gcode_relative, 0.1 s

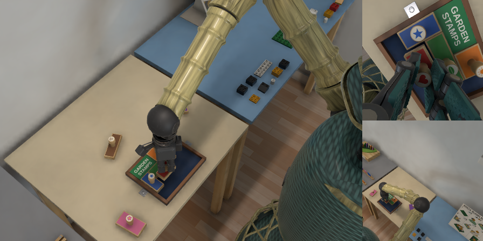R 549 131 94, 0 1 -100, 55 -84 -1, 18. Camera 246 649 1170, 25 -52 -81, -90 -44 0

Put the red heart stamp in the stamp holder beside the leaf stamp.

G91 G1 X0.2 Y-0.1 Z-3.3 A0.0 B0.0 C0.0 S9.9
